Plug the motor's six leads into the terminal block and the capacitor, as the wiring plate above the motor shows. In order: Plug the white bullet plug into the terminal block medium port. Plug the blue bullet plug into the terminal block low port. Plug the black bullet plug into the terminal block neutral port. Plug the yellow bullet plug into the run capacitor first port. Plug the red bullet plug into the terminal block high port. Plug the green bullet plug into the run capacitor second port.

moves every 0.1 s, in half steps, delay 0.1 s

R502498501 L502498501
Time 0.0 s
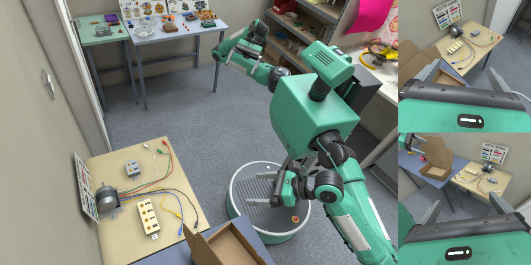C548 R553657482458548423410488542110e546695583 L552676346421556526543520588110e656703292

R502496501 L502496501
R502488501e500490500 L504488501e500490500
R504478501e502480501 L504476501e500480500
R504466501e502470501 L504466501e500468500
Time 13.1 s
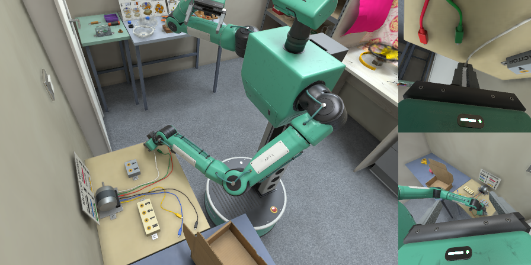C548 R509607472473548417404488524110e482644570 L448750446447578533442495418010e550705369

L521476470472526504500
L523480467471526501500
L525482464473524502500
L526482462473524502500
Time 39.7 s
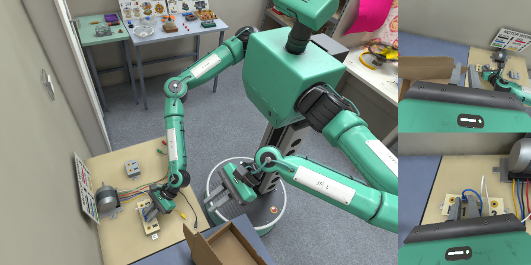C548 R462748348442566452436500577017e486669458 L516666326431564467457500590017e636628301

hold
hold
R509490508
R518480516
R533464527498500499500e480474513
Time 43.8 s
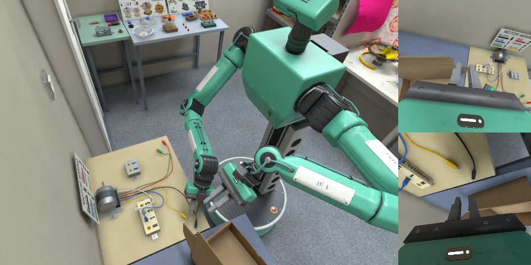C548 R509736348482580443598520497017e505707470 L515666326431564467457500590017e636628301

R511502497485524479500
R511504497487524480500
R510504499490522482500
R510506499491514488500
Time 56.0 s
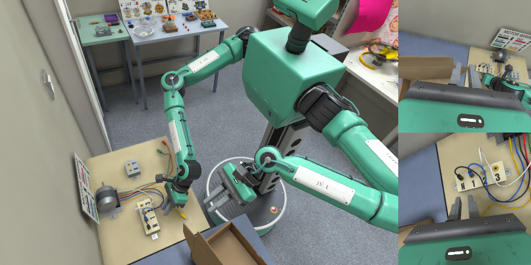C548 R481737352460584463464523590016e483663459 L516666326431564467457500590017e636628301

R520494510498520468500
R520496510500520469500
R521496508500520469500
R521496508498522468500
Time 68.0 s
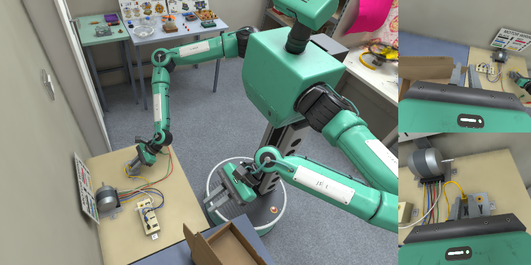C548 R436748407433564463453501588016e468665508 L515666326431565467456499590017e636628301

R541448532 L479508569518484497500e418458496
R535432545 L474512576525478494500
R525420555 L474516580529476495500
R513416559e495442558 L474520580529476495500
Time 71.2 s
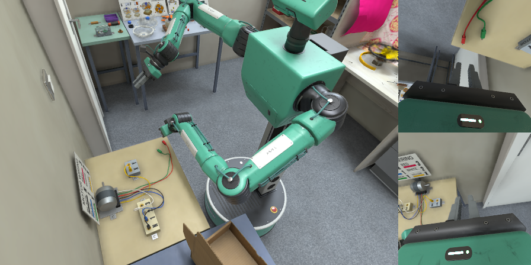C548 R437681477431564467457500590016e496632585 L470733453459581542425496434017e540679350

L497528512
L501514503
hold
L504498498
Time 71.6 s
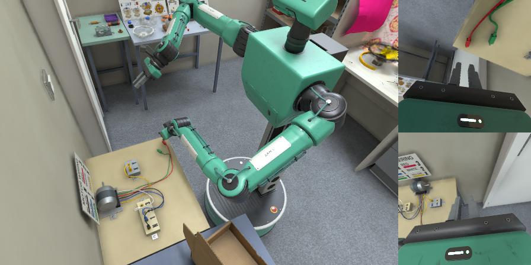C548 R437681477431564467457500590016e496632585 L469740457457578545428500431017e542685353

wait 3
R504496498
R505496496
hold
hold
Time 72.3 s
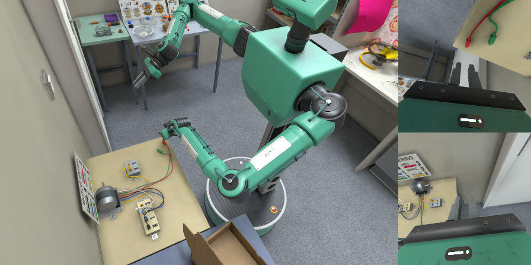C548 R438681477431564467457500590016e495632585 L469740457457578545428500431017e542685353

hold
L503508499500502500505
L502522501500504500500
L502538501500506500500
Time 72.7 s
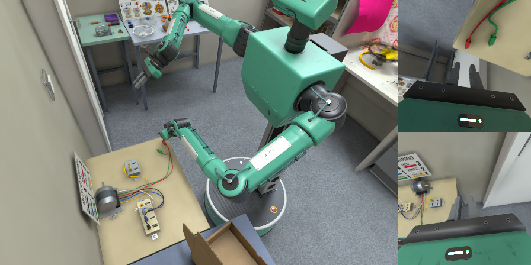C548 R438681477431564467457500590016e495632585 L469741457458578546427500432022e542686353

L501548498499506502500e501512510
L503550499499504502500
L503542499500502500500
L503532499500502500500
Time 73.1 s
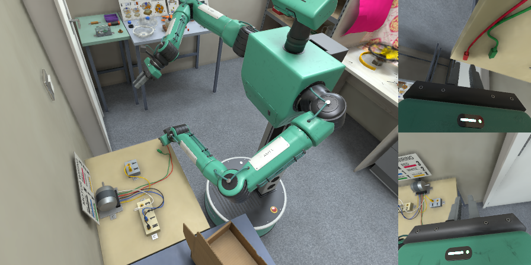C548 R438681477431564467457500590016e495632585 L469752457459578547424500435022e543689355

L503524499
L503518499
L504512498
L501506498
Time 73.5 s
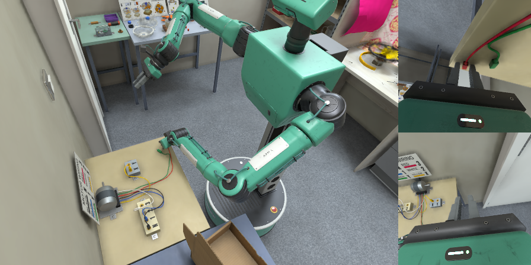C548 R438681477431564467457500590016e495632585 L469757457460578547424500435022e544691357

hold
hold
hold
L501498498500500500478
hold
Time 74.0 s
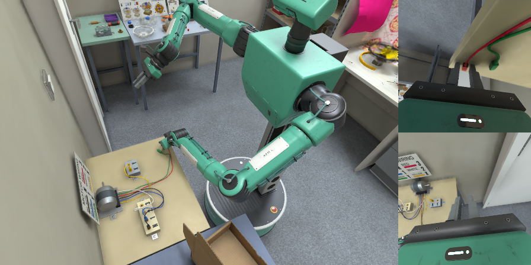C548 R438681477431564467457500590016e495632585 L469758457460578547424500435022e544692357

L503496499
hold
hold
hold
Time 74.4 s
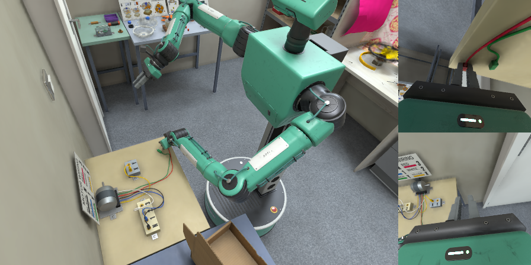C548 R438681477431564467457500590016e495632585 L469757457460578547424500435010e544692357

L504486498
L504472493
L509458482493504503500
L514450473486512503500
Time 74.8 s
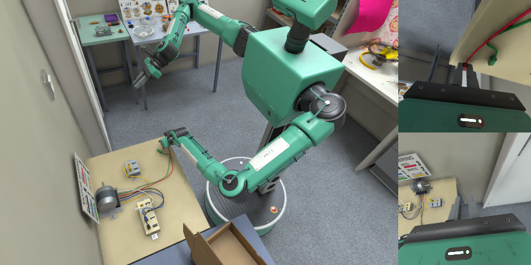C548 R438681477431564467457500590016e495632585 L469754455460579547424499435010e544691356

L514458469477518502500
L513470468473520502500e472436488
L513476468470522503500e475440491
L512478465469524504500e481450493
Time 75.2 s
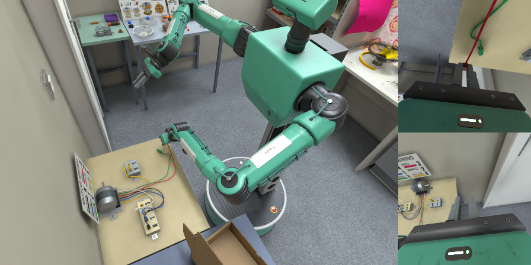C548 R438681477431564467457500590016e495632585 L471746449463585538416487447010e540680351

L514482459469524504500e485452491
L515482457472522504500e486448489
L514486455472522504500e489454491
L512488453469522504500
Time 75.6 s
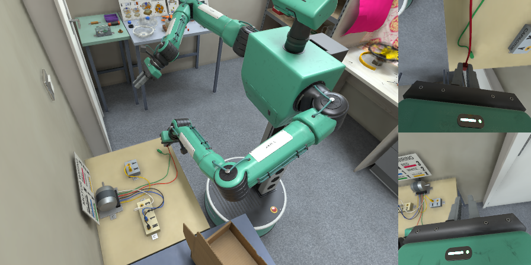C548 R438681477431564467457500590016e495632585 L474742440465591524409474467010e537668348

L512488451469522504500
L513488449469522504500
L512490446469522504500
L512492446470522503500
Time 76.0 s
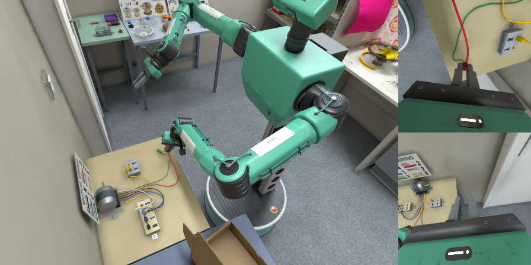C548 R438681477431564467457500590016e495631585 L476740429465593508407466490010e536659346

L512492446472522504500
L510492445471524505500
L508496446469524504500e495460497
Re498498499 L506496445470522503500
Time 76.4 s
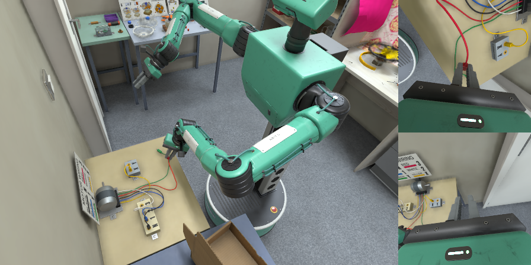C548 R438681477431564467457500590016e495632585 L478739416462592492409463518010e535649343

L505496447470522503500
L503496445471522505500
L503498445471522505500
L500498446469522504500
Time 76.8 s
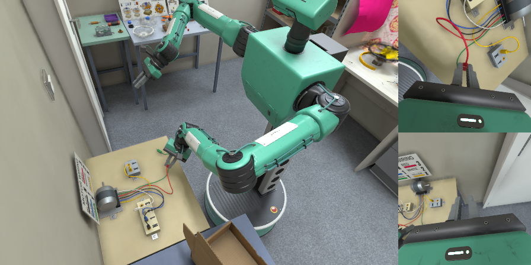C548 R438681477431564467457500590016e495631585 L478739404456587479415467541010e536643342

L498498450469522504500
L495498450471522505500
L493500451471522505500e498490499
Re497504498 L489500453471522505500e506510490
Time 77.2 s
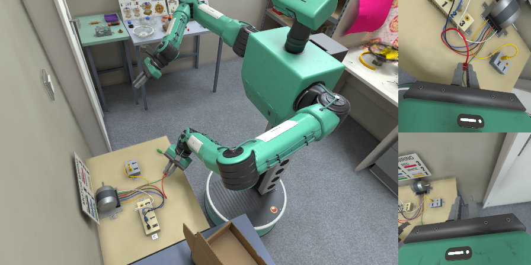C548 R438681477431564467457500590016e495631585 L476739393449580468425476561010e536639342

L488500455469522504500e510524487
L485502456469522504500e512528484
Re498498496 L480502460471522505500e516536482
L475502461472522504500e514532485
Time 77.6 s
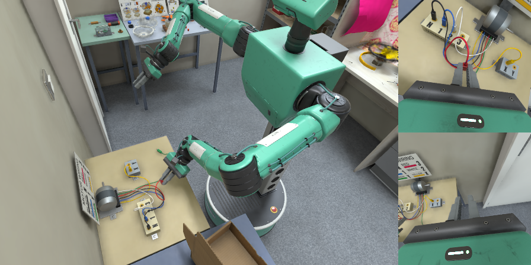C548 R438681477431565467457500590016e495632585 L473740385441571461436488576010e538643339

L468502461475520503500e516534486
L462506463479516504500e510528492
L465506469488508504500
L474504482
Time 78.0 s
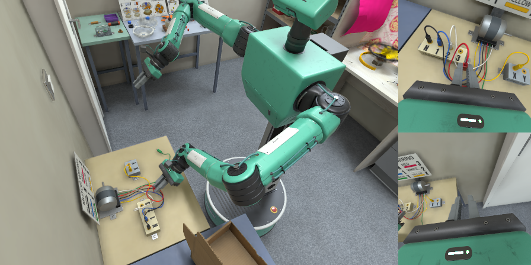C548 R438681477431564467457500590016e495631585 L465741377434563458447501585010e541649336

L488500493
hold
hold
hold
L495500490
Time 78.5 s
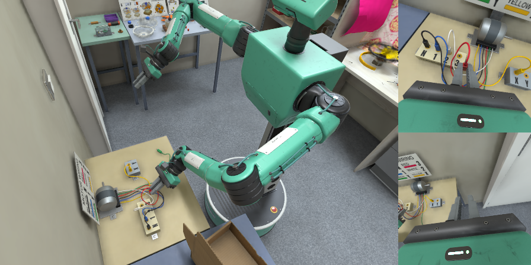C548 R438681477431564467457500590016e495631585 L463741375434562458447501585010e540650337

L485500479
L477500469
L472502462
L471510463
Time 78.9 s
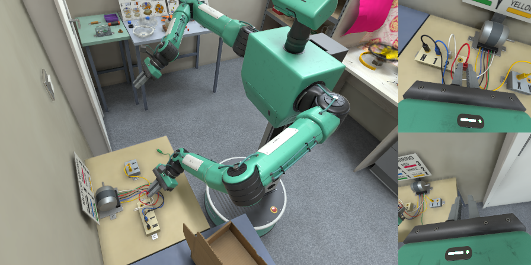C548 R438681477431564467457500590016e495631585 L458742370434562458447501585010e541650336

L477516469e507522497
L488518481e509534496
L496518491502500501500e508534498
L502514497e504522500
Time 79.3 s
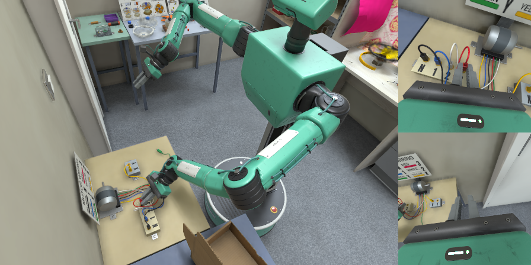C548 R438681477431564467457500590016e495631585 L454745365434562458447501585010e542654335

L503510499e501514503
L503510499
L503512499
L503516499501500498500
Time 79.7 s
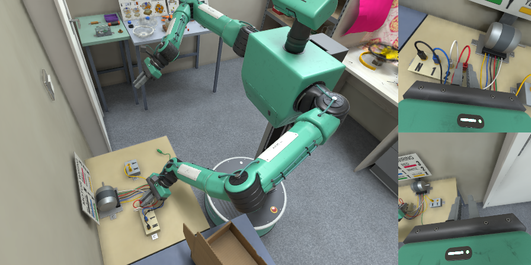C548 R438681477431564467457500590016e495631585 L453748365434562458447500585010e543657335

L503520499503500495500
L504520500503500495500
L504526500504500493500
R499500497
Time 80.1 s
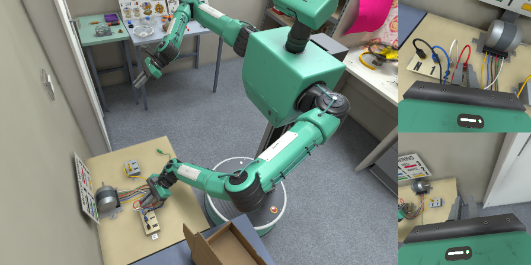C548 R438681477431564467457500590016e495631584 L453749365434562458447501585010e543658336

hold
L504528500
hold
L504526500
L504516500505502496500
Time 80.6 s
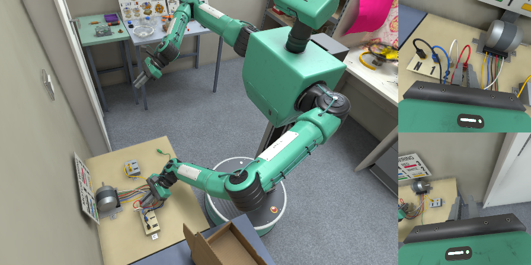C548 R438681477431564467457500590016e495631584 L453749365434562457446501584010e543659336

L503506499504502498500
L503500499503500499500
L503496499
L503496499500500500500
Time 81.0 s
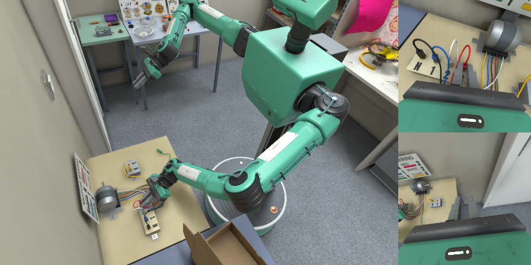C548 R437681476431565467457500590016e495631584 L453749365434562458447500585010e543658335

hold
hold
hold
L503496499500500500510
L503496499500500500506
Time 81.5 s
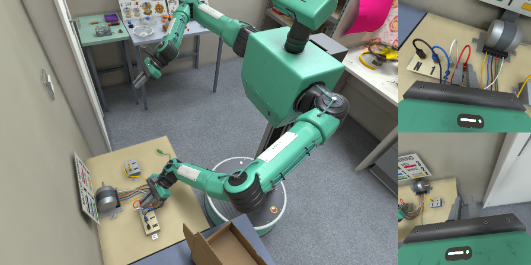C548 R438681477431564467457500590016e495631585 L453749365434563458447501585010e543658335

hold
L503498499
hold
hold
L511490505
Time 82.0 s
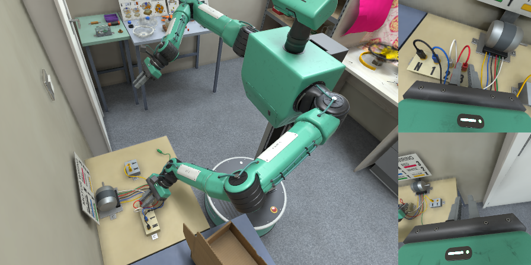C548 R438681477431564467457500590016e495631585 L453749365434563458447501585016e543658335

L520480513
L535466526502500501500
L545458537504496500500
L539466540514488499500
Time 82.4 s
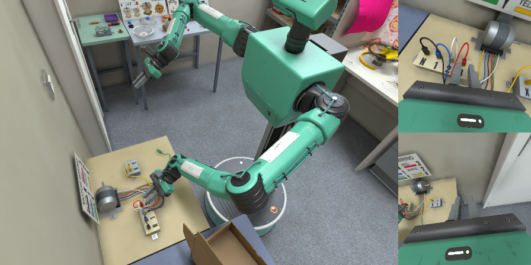C548 R438681477431564467457500590016e495631585 L459743369434563459447500584016e544656334

L525478536524480499500e500498500
L516488531529476499500e498504503
L514490534531476500500
L513492536531476500500
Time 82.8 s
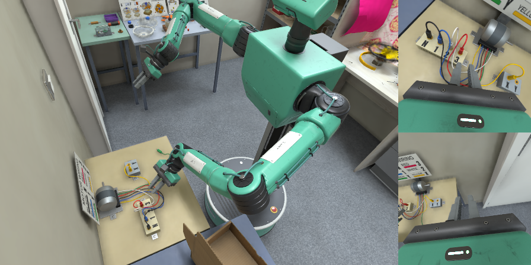C548 R438681477431565467457500590016e495631585 L464739377441570461435486574016e545654333

L512490538529476499500
L511492540529476499500
L508494540529476499500
L507494542529476499500
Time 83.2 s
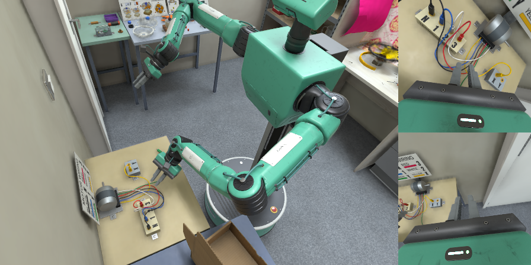C548 R438681477431564467457500590016e495631585 L466738385448579467422472556016e545658333

L506494544529476499500
L507494546529476499500
L506496548529478499500
L504496547529478499500
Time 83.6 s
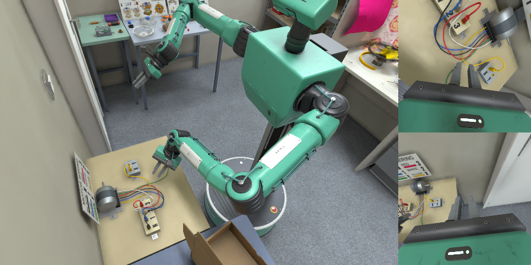C548 R438681477431564467457500590016e495631585 L466736397454586478413462531016e544664336

L504498547529476499500
L502496546531476500500e496522514
L501498548531476500500
L501498548529478499500
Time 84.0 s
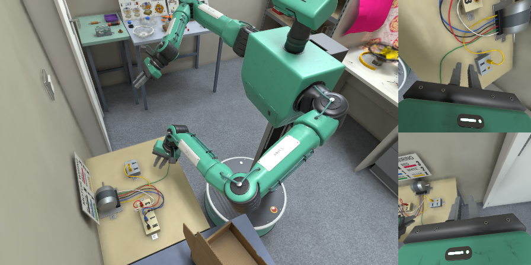C548 R438681477431564467457500590016e495631585 L466736406458590488409459508016e544667338

L503498549529478499500
L501498548529476499500
L499500547529476499500
L499500544529476499500
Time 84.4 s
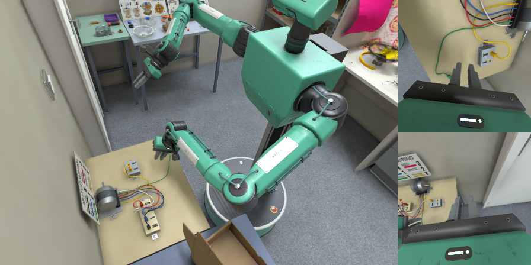C548 R438681477431564467457500590016e495631585 L466736417460592501410461483016e544674342

L499500544531476500500
L500500542529476502500
L500500542528478501500
L499500539529478499500
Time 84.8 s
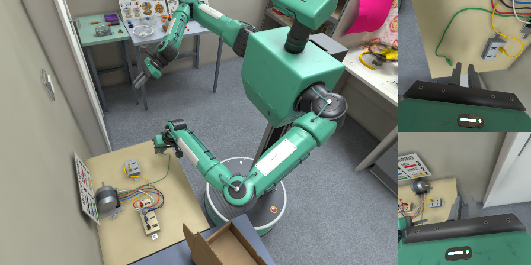C548 R438681477431564467457500590016e495631585 L465737428459590515416469456016e546683346

L499502537529476499500
L499502532529476499500
L497502531529476499500
L499502528529476499500e516532512
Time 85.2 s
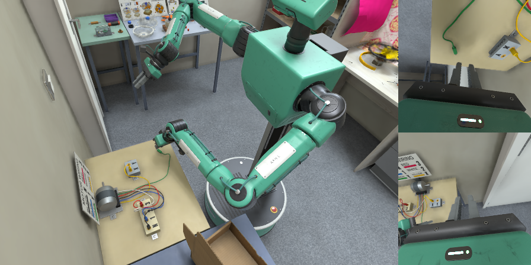C548 R438681477431564467457500590016e495631585 L465737436456586527425482436016e548691349

L499502525529476502500e520532510
L499502521528478501500
L501504517523482500500
L501508514516488501500
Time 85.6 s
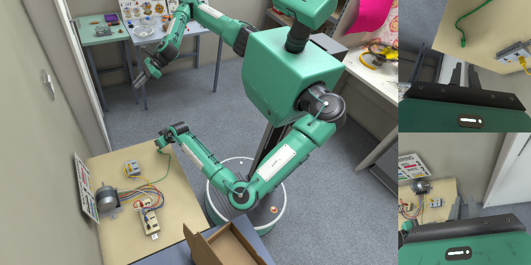C548 R438681477431564467457500590016e495631584 L464738440452580535436495423016e552696351

L501508510509492501500
L501504506
hold
L503500499
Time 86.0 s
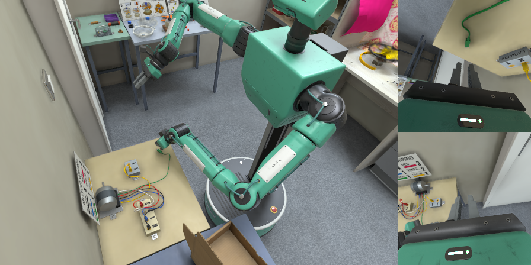C548 R438681477431564467457500590016e495631584 L464740442450578537440499420016e554700353

hold
hold
hold
L503508499500500500507
L503520499
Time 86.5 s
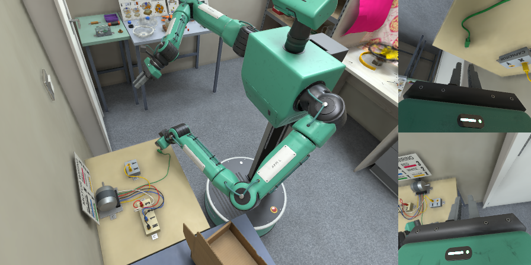C548 R438681477431564467457500590016e495631584 L464740442450578537440499420016e554701353

L504536500
L503546499
L501548498502500501500
L503540499
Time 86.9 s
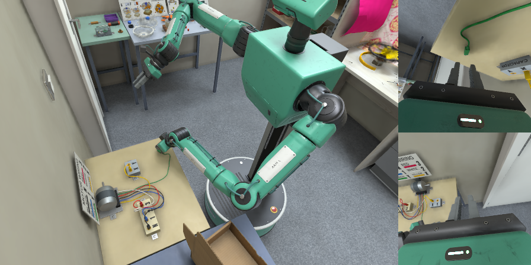C548 R438681477431564467457500590016e495631584 L464748442450578537440499420023e556703354

L503532499
L503522499
L503518499
L503512499
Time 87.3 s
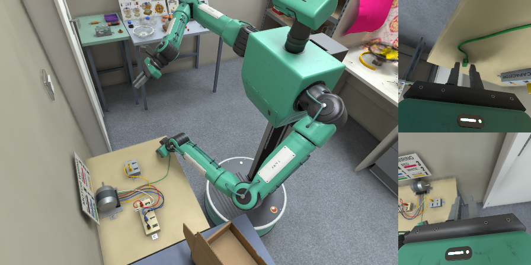C548 R438681477431564467457500590016e495631584 L464756442450578538440500420023e558706356

hold
hold
L501498498
hold
L503498499500500500477
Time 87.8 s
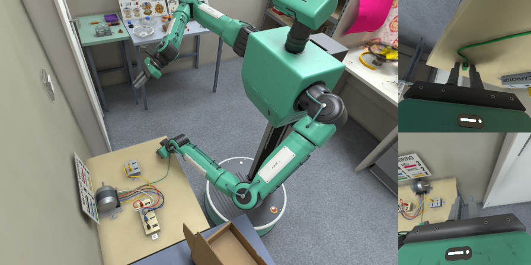C548 R438681477431564467457500590016e495631584 L464757442450578538440500420023e558707357

hold
hold
hold
hold
